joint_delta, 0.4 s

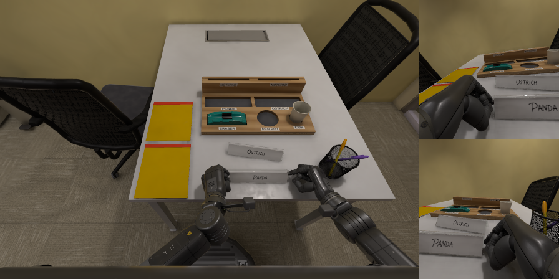R joints -29 43 -7 105 13 5 60, 358 -284 24, 46 56 -69, 88 -24 40, 0, tips 21 44 81, 17 48 125, 6 43 75, -10 40 67, -22 38 60. L joints -6 5 -53 102 -58 -54 98, 357 -61 26, 48 -39 -78, -86 -36 -35, 0, tips 21 -44 80, 18 -48 125, 6 -44 74, -10 -40 66, -22 -38 59. Torso joints 326. Base. Head 0 54. Camera 70 -2 656, 57 0 -82, 0 -100 0

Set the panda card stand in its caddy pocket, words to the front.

R498497501506499495498500t500500500i500500500m500500500r500500500l500500500 L501497500500501498497500t500500500i500500500m500501500r500500500l500500500 B500500500
